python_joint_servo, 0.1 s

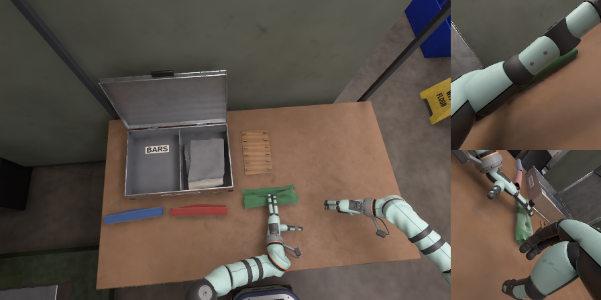R joints 67 63 -63 79 141 -57 -45, 579 -210 918, 7 20 -98, 34 92 21, 40, tips 12 13 104, 18 66 105, 4 66 105. L joints 78 28 -95 90 24 -80 145, 587 -6 833, 46 -20 -87, -89 -9 -45, 81, tips 103 -4 28, 23 -120 81, 4 -129 85. Torso joints 235. Base. Camera 491 205 1891, 34 -4 -94, -9 -100 0
right.servo_j([1.177, 1.105, -1.104, 1.375, 2.453, -0.989, -0.779])
right.gripper.move(0.040)
right.move_thumb(0.012, 0.013, 0.104)
right.move_index(0.018, 0.066, 0.105)
right.move_middle(0.004, 0.066, 0.105)
left.servo_j([1.366, 0.494, -1.656, 1.567, 0.422, -1.396, 2.538])
left.gripper.move(0.081)
left.move_thumb(0.103, -0.004, 0.028)
left.move_index(0.023, -0.120, 0.081)
left.move_middle(0.004, -0.129, 0.085)
torso.move(0.235)
base.move(0.000, 0.000, 0.000)

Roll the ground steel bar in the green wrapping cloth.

right.servo_j([1.177, 1.104, -1.104, 1.373, 2.453, -0.990, -0.779])
right.move_thumb(0.013, 0.013, 0.104)
left.servo_j([1.348, 0.489, -1.656, 1.572, 0.411, -1.411, 2.546])
left.move_thumb(0.103, -0.003, 0.028)
